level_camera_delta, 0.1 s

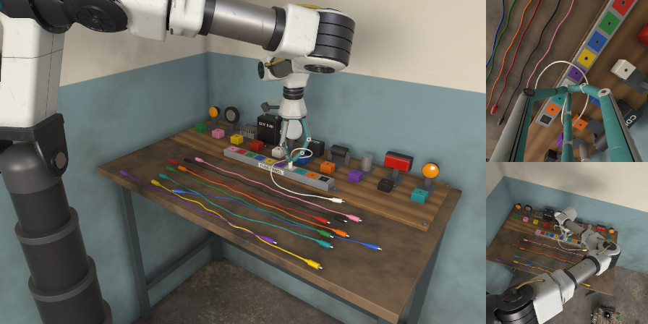R 143 535 1065, 0 100 1, 59 -1 80, 2, tips 0 -4 199, 7 4 199, -7 7 199. Base. Camera 608, -1 46 89, 100 1 0

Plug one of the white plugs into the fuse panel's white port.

R501498502499500501498t500507498i490494496m510492497 B500500500
